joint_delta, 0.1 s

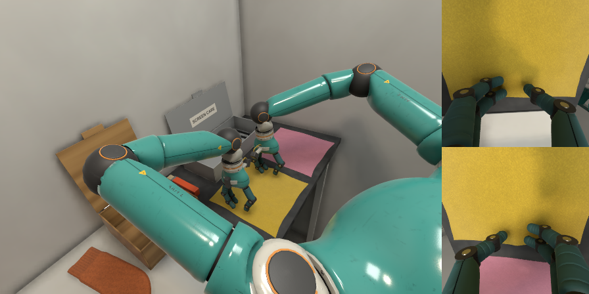R joints 132 43 -99 88 111 -80 40, 515 -44 821, -9 -9 -99, 88 46 -12, 29, tips 0 -22 145, 12 27 147, -12 22 147. L joints 132 66 -101 118 -72 71 -78, 424 128 821, -12 -3 -99, -88 -47 12, 30, tips 0 22 145, 12 -27 147, -12 -21 147. Torso joints 343. Base. Camera -17 327 1392, 77 -28 -57, -41 -91 -11

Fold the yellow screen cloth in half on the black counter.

R499518497541497504518486t500500500i500494500m500499500 L499492502522500493526486t500500500i500506500m500500501 B500500500
